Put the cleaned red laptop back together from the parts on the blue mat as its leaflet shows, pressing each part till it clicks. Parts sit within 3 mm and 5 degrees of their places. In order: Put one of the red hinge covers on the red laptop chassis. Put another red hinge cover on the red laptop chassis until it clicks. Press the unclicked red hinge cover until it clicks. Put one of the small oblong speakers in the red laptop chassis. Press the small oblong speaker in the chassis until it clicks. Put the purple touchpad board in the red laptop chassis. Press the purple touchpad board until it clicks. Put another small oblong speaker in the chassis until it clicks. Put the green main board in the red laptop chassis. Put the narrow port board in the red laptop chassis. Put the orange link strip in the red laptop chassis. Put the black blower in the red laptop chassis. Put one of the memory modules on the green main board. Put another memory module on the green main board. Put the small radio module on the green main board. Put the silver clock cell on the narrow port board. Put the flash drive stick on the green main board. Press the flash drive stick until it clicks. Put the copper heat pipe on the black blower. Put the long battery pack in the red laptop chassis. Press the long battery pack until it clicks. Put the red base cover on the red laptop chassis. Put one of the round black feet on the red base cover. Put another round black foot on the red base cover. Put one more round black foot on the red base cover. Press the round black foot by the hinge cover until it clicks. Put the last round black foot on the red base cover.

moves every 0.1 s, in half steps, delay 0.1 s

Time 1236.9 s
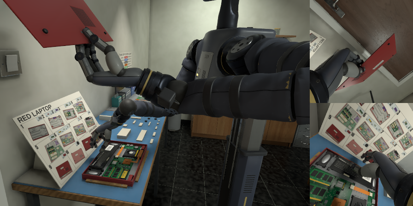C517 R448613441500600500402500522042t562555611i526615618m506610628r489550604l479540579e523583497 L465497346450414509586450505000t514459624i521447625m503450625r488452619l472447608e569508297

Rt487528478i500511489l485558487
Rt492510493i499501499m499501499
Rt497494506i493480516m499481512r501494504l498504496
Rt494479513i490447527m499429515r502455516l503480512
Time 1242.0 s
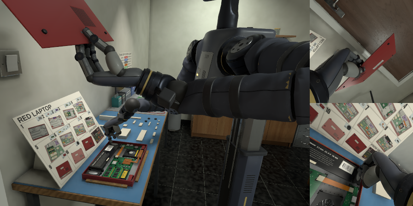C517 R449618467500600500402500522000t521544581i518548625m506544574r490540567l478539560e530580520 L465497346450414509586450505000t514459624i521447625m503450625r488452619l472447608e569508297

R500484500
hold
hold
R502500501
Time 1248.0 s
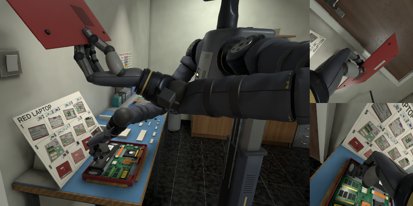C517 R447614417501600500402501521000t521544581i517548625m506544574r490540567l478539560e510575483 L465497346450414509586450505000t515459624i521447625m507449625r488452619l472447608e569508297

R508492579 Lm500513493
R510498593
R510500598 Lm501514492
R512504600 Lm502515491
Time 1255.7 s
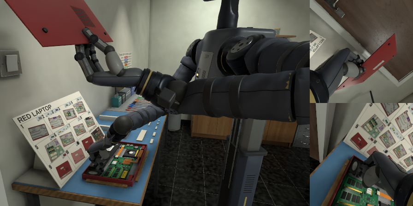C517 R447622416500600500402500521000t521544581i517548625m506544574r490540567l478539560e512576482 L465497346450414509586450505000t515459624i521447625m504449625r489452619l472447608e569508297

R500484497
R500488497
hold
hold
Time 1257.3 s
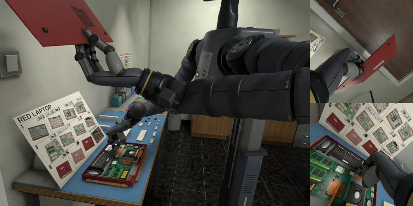C517 R459618449499600500402499521000t521544581i517548625m506544574r490540567l478539560e523579514 L465497346450414509586450505000t515459624i521447625m504449625r489452619l472447608e569508297

R508510519
R504508508
R500502503
hold
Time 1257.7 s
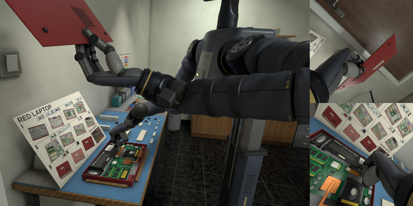C517 R460620451500600500402500521000t521544581i517548625m506544574r490540567l478539560e525579517 L465497346450414509586450505000t515459624i521447625m504449625r489452619l472447608e569508297

hold
R500500500
R500504500
R498508499
R498510499
R499508502
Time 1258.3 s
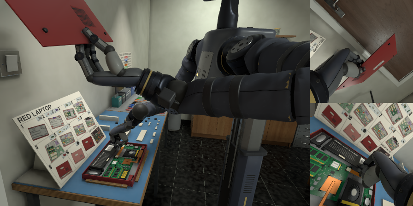C517 R460621451500600500402500521000t521544581i517548625m506544574r490540567l478539560e525579516 L465497346450414509586450505000t515459624i521447625m504449625r489452619l472447608e569508297

R497504500
R496502502
R494500501
R496500502
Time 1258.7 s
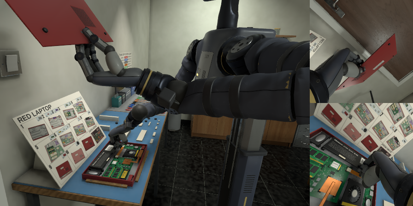C517 R459622451500600500402500521000t521544581i517547624m506544574r490540567l478539560e525579516 L465497346450414509586450505000t515459624i521447625m504449625r489452619l472447608e569508297

R494500501
R494500501i500501500
hold
hold
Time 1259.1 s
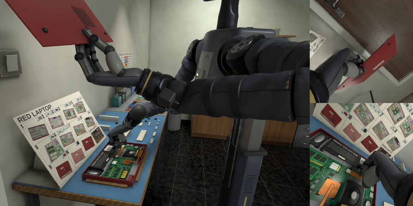C517 R458622451500600500402500521000t521544581i517547624m506544574r490540567l478539560e524579516 L465497346450414509586450505000t515459624i521447625m504449625r489452619l472447608e569508297

hold
R502492501i500502501
R503484500
R502486501
R502490501
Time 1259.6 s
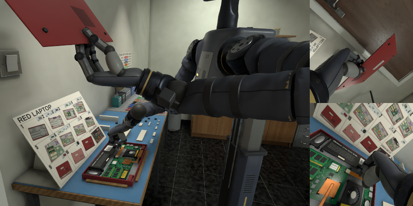C517 R459620451500600500402500521000t521544581i518547624m506544574r490540567l478539560e524579516 L465497346450414509586450505000t515459624i521447625m504449625r489452619l472447608e569508297

R502494501
hold
hold
R487488487
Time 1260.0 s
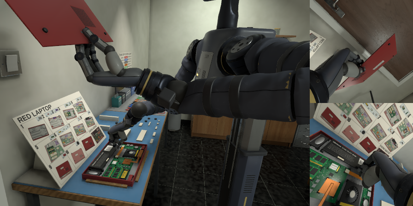C517 R459619451500600500402500521000t521544581i518548625m506544574r490540567l478539560e524579516 L465497346450414509586450505000t515459624i521447625m504449625r489452619l472447608e569508297

R473480477e468494476
R461486465
R456498462
R466504469
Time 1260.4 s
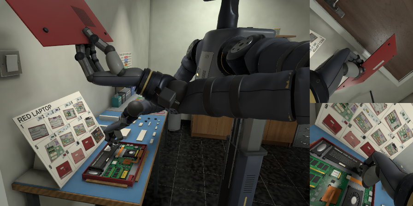C517 R452616445500600500402500521000t521544581i518548625m506544574r490540567l478539560e517578508 L465497346450414509586450505000t515459624i521447625m504449625r489452619l472447608e569508297

R479508481
hold
R498502499
Lm502514492
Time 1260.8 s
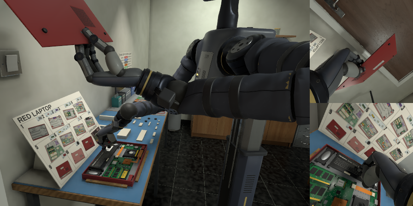C517 R448617442500600500402500521000t521544581i518548625m506544574r490540567l478539560e516578505 L465497346450414509586450505000t515459624i521447625m504449625r489452619l472447608e569508297

hold
hold
R502506501
R502512501498500499500
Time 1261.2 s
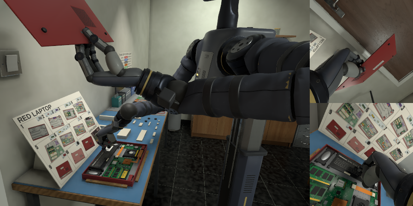C517 R448618441500600500402500521000t521544581i518548625m506544574r490540567l478539560e516578505 L465497346450414509586450505000t515459624i521447625m503450625r489452619l472447608e569508297

R500516500
R500516500
R500514500
R500512500
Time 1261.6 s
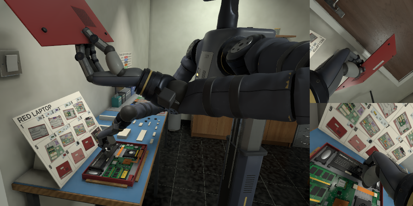C517 R448621442500600500402500521000t521544581i518548625m506544574r490540567l478539560e516578505 L465497346450414509586450505000t515459624i521447625m503450625r489452619l472447608e569508297

R503516500i499501500
R503516500
R503520500i499502501
R503524500
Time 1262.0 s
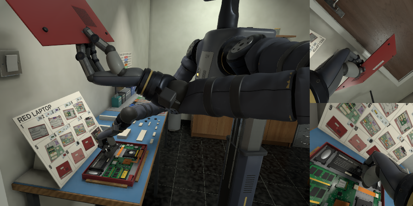C517 R448622442499600499402499521000t521544581i518545623m506544574r490540567l478539560e517578505 L465497346450414509586450505000t515459624i521447625m503450625r489452619l472447608e569508297

Ri499503501
R506524499i499505502
hold
Ri499507502
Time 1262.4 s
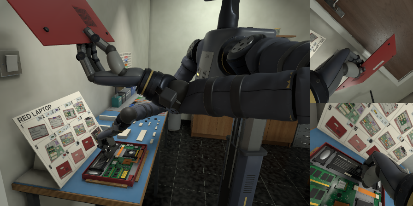C517 R448622442499600499402499521000t521544581i518544623m506544574r490540567l478539560e517578505 L466497346450414509587450505000t515459624i521447625m503450625r489452619l472447608e569508297

R506520499i499506502
R503504500501500498500
R500480503500500500500i499506502
R497446510i499506502e486488515
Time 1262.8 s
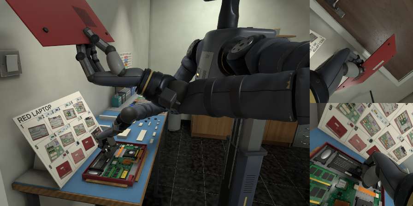C517 R448620442499600499402499521000t521544581i517548625m506544574r490540567l478539560e517579505 L465497346450414509586450505000t515459624i521447625m503450625r489452619l472447608e569508297

R501418518500498500500i500501500e479482524
R512410534500496500500i500498499e485482536
R515412549500492500500
R519422565501490498500i500498500 Lt504460475m502514491r500503498
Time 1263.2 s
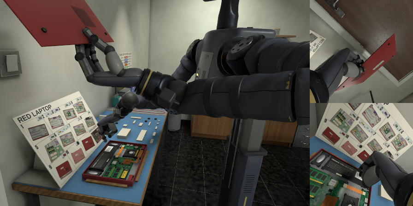C517 R449602449498600499402499518000t521544581i517548624m506544574r490540567l478539560e514575513 L465497346450414509586450505000t515459624i521447625m503450625r489452619l472447608e569508297

R523434575501488498500
R526448585501486498500
R528458592501486498500 Lt504460475m500512494r500502499
R530466596501486498500e543454601
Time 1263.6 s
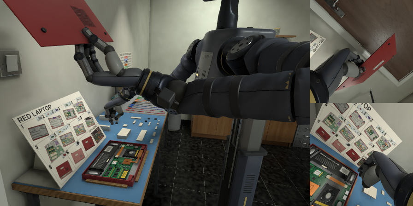C517 R453591465499600499400499509000t521544581i517547624m506544574r490540567l478539560e516571526 L465497346450414509586450505000t515459624i521447625m505450625r488453618l472447608e569508297

R529476597501486498500i500501500 Lm499510495
R528484595498486499500
R526492591498486499500
R523498578501488498500 Lm501514492
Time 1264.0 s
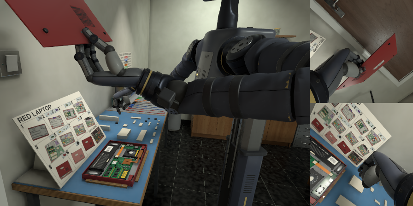C517 R460586488500600499400500497000t521544581i517548624m506544574r490540567l478539560e531555554 L465497346450414509586450505000t515459624i521447625m504449625r488452619l472447608e569508297

R520502563501490498500
R514508541500492500500
R507510523
R503506512
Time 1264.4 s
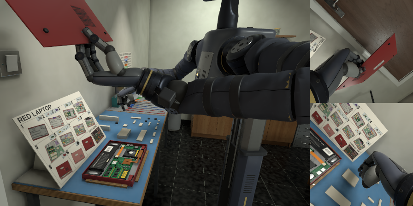C517 R462587498500600500400500491000t521544581i517548624m506544574r490540567l478539560e539544563 L465497346450414509586450505000t515459624i521447625m504449625r488452619l472447608e569508297

hold
hold
hold
B496500500
B484500500
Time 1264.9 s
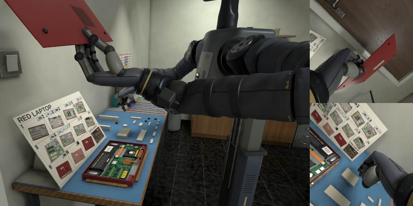C517 R462587499500600500400500491000t521544581i517548624m506544574r490540567l478539560e540544563 L465497346450414509586450505000t515459624i521447625m504449625r488452619l472447608e569508297

B468500500
B457500500
R514494501 B454500499
B459500499
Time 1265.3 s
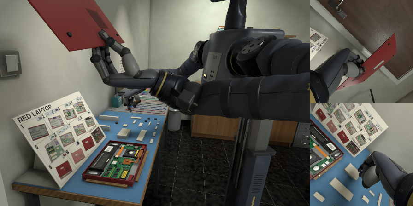C517 R474588500501600500400500491000t521544581i517548624m506544574r490540567l478539560e551544564 L476498347449414509586450505000t515459624i521447625m504449625r488452619l472447608e581508298

B471500500
B487500500
hold
hold
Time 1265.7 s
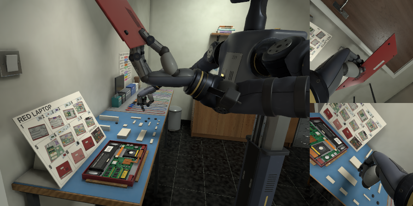C517 R488587501499600500400499492000t521544581i517548624m506544574r490540567l478539560e565544566 L491497348450414509587450505000t515459624i521447625m504449625r488452619l472447608e594508299

hold
hold
hold
hold
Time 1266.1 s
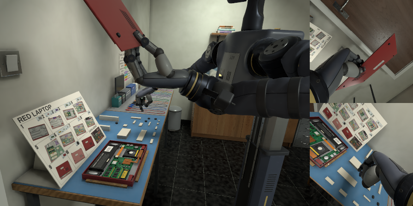C517 R487587501500600500400500492000t521544581i517548624m506544574r490540567l478539560e564544566 L490497348450414509586450505000t515459624i521447625m504449625r488452619l472447608e593508299

hold
L489516511498500496500
L486530525499500492500
L479546537498502489500
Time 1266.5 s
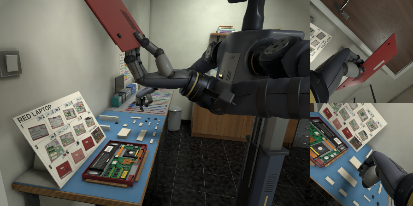C517 R487587501500600500400500491000t521544581i517548624m506544574r490540567l478539560e564544566 L489499349449415510586449506000t515459624i521447625m504449625r488452619l472447608e593509299

L472558547497502485500
L467566550496500482500
L467566550495500481500t503460476i498523488m501514492
L468564551495502481500
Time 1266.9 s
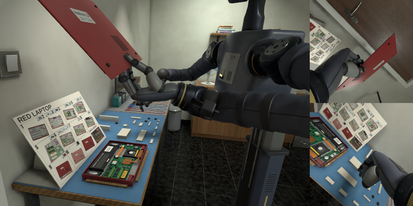C517 R487587501500600500400500492000t521544581i517548624m506544574r490540567l478539560e564544566 L483511358440421511580440506000t515459624i521447625m504449625r488452618l472447608e583520300

L468564551496502482500
L468564551496502482500t503460475m500512493
L468566551496502482500
L467566553496502482500i499523488m501513492e449538531
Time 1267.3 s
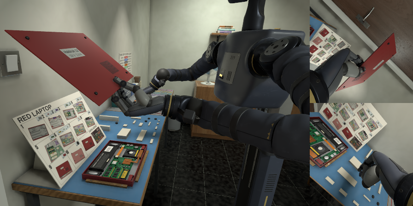C517 R487587501500600500400500492000t521544581i517548624m506544574r490540567l478539560e564544566 L474526369429431514570429507000t515459624i520447625m504449625r488452618l472447608e572532305

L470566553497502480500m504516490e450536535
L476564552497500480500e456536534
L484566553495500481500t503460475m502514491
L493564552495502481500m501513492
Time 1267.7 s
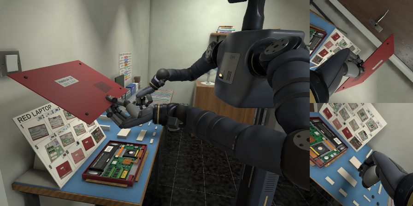C517 R487587501500600500400500492000t521544581i517548624m506544574r490540567l478539560e564544566 L467542381420442516559420508000t515459624i520447625m504450625r488453618l472447608e561541312

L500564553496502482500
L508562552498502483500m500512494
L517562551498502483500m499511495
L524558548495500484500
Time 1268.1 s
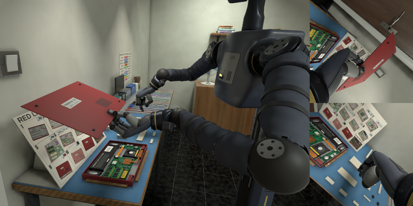C517 R487587501500600500400500492000t521544581i517548624m506544574r490540567l478539560e564544566 L466557393413455518547412509000t515459624i520447625m506449625r488453618l472447608e554548320

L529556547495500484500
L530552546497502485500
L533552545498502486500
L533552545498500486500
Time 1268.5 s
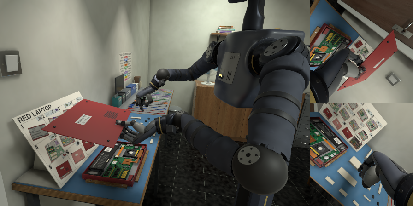C517 R487587501500600500400500492000t521544581i517548624m506544574r490540567l478539560e564544566 L472571405407468520535407512000t515459624i520447625m507448626r488452618l472447608e551557329

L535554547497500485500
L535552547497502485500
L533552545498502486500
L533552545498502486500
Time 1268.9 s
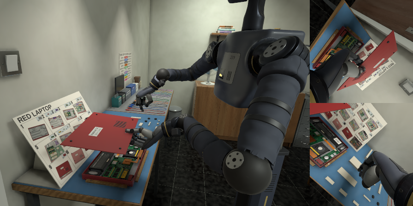C517 R487587501500600500400500492000t521544581i517548624m506544574r490540567l478539560e564544566 L479584415405479522524404513000t515459624i520447625m507448626r488452618l472447608e551565338

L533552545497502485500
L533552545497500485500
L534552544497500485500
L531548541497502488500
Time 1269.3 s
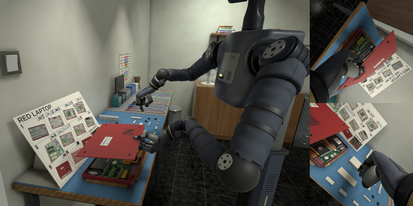C517 R487587501500600500400500492000t521544581i517548624m506544574r490540567l478539560e564544566 L486596426403491522512402515000t515459624i520447625m507448626r488452618l472447608e551571347

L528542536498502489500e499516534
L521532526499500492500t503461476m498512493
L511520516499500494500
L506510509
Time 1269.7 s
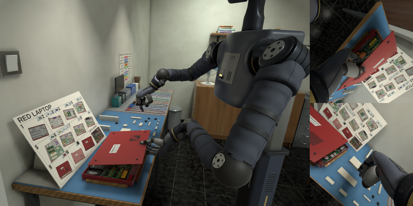C517 R487587501500600500400500492000t521544581i517548624m506544574r490540567l478539560e564544566 L491604432403498523505401516000t515459624i520447625m507448626r488452618l472447608e551574352

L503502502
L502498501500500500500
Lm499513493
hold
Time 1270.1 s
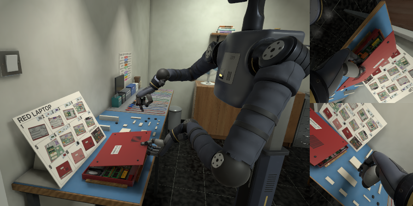C517 R487587501500600500400500492000t521544581i517548624m506544574r490540567l478539560e564544566 L491606434403500523504401516000t515459624i520447625m506449625r488452618l472447608e551574354

Lm501514492
Lt503461476m504516490
hold
L500502497
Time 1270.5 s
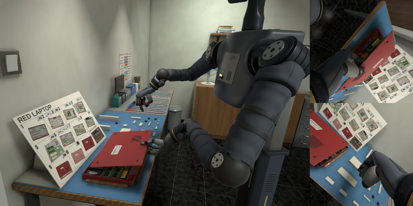C517 R487587501500600500400500492000t521544581i517548624m506544574r490540567l478539560e564544566 L491605434403500523504401516000t515459624i520447625m503450625r488453618l472447608e551574354

L497512498497502498500m502514492
L496522499495506494500
L493524500496506492500
L492524497496506489500
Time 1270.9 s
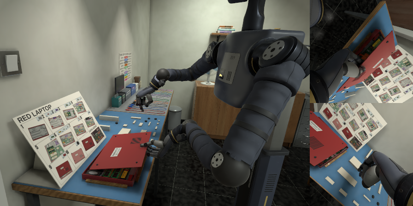C517 R487587501500600500400500492000t521544581i517548624m506544574r490540567l478539560e564544566 L491608434403503525501402518000t515459624i520446625m503450625r488453618l472447608e551574353

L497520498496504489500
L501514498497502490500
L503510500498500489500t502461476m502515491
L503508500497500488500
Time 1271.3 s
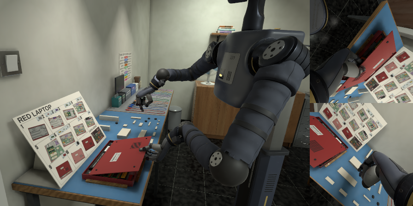C517 R487587501500600500400500492000t521544581i517548624m506544574r490540567l478539560e564544566 L490613433405512528494402521000t515459624i520447625m503450625r488453618l472447608e550573353

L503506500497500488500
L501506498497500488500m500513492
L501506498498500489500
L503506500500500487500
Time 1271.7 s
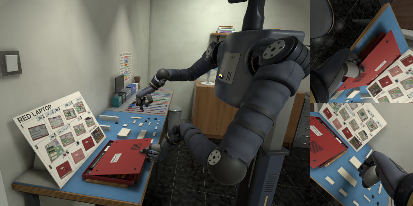C517 R487587501500600500400500492000t521544581i517548624m506544574r490540567l478539560e564544566 L491615433406521528485404523000t515459624i520447625m506449625r488452619l472447608e548572353

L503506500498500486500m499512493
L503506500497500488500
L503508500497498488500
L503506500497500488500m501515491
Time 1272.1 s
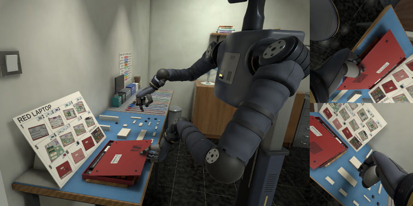C517 R487587501500600500400500492000t521544581i517548624m506544574r490540567l478539560e564544566 L491617433409530527476406524000t515458623i520446625m504449625r487450619l472447608e547572354

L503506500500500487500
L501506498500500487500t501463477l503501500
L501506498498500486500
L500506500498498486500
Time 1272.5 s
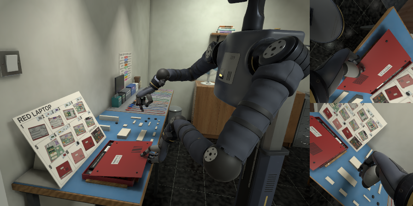C517 R487587501500600500400500492000t521544581i517548624m506544574r490540567l478539560e564544566 L492619433412539527467409525000t515458623i520446625m504449626r487449620l473446609e546571355

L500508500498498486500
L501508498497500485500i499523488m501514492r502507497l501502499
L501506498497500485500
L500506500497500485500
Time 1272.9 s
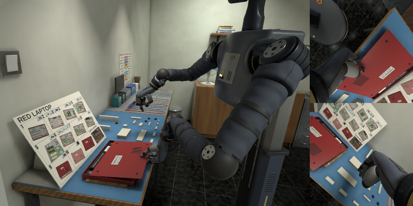C517 R487587501500600500400500492000t521544581i517548624m506544574r490540567l478539560e564544566 L492620433416548526459413526000t515459623i520446625m503450625r488449620l474445609e544570356

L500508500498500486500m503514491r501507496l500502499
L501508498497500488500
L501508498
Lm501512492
